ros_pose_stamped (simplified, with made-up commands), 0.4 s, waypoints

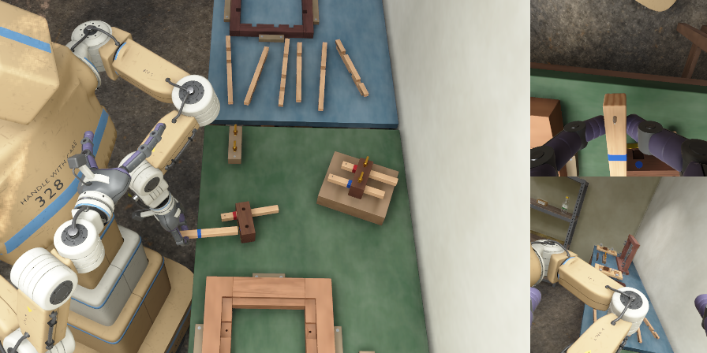R 293 0 609, -25 96 -10, 90 27 34, 126, tips 0 -74 146, 0 74 147. L 332 71 102, 25 8 -96, -50 86 -6, 10, tips 0 11 144, 0 -15 145. Base. Camera 749 -482 1495, -18 49 -85, 92 40 3
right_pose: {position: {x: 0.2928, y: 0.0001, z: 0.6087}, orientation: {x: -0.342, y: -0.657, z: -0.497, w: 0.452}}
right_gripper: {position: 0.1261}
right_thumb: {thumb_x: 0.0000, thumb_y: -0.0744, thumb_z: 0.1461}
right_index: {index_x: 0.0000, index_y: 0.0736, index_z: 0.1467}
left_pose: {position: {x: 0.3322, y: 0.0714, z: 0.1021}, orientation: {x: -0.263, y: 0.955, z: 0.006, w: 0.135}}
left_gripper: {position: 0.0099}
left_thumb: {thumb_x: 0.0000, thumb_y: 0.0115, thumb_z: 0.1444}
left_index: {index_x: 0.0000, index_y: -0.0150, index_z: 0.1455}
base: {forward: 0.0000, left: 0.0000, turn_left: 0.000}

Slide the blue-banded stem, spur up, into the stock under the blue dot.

right_pose: {position: {x: 0.2931, y: 0.0001, z: 0.6084}, orientation: {x: -0.342, y: -0.656, z: -0.498, w: 0.452}}
left_pose: {position: {x: 0.3324, y: 0.0711, z: 0.1022}, orientation: {x: -0.263, y: 0.955, z: 0.007, w: 0.135}}
left_gripper: {position: 0.0000}
left_thumb: {thumb_x: 0.0000, thumb_y: -0.0166, thumb_z: 0.1274}
left_index: {index_x: 0.0000, index_y: 0.0299, index_z: 0.1135}
base: {forward: -0.0124, left: -0.0127, turn_left: 0.097}
